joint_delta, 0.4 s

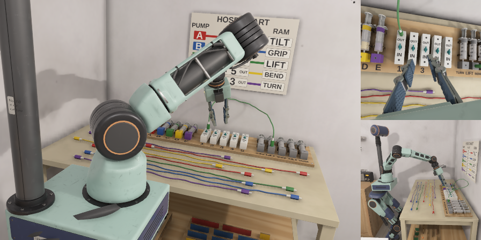R joints -127 -55 -112 91 -74 52 14, 677 -133 925, 44 -10 -89, 31 -92 26, 35. Torso joints 296. Camera -521 -281 1295, 92 24 -31, 28 -96 7

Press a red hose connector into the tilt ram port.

R487493476417517668217506
